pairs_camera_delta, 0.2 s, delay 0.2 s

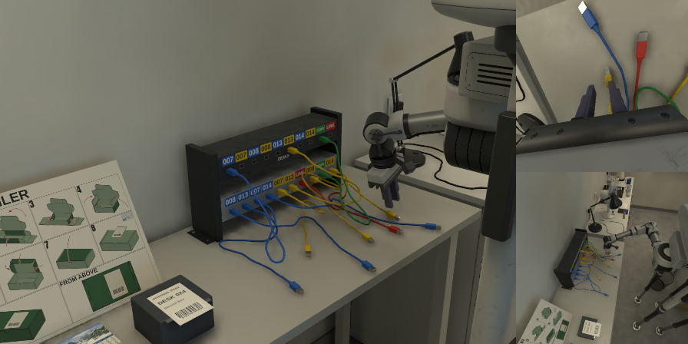R 361 75 1484, 28 82 49, -64 55 -55, 24. Camera 1457, -3 -93 -38

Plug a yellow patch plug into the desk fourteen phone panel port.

position x=+0 y=+10 z=+4 rotation rx=+0.1 ry=-0.1 rz=+0.0
